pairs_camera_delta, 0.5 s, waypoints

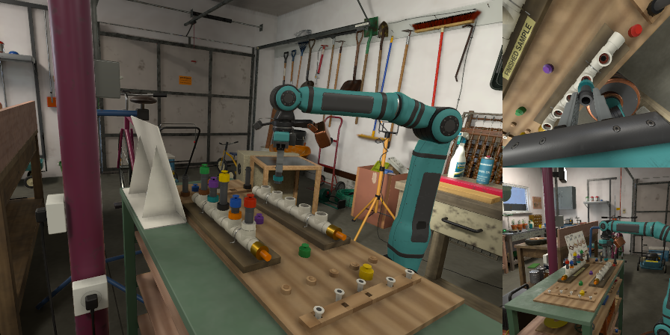R 94 0 981, -5 97 22, 13 -21 97, 26. Camera 376, 6 -97 -22

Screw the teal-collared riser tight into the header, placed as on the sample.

position x=+0 y=+19 z=+4 rotation rx=+0.0 ry=+0.1 rz=+0.0 grip=-26
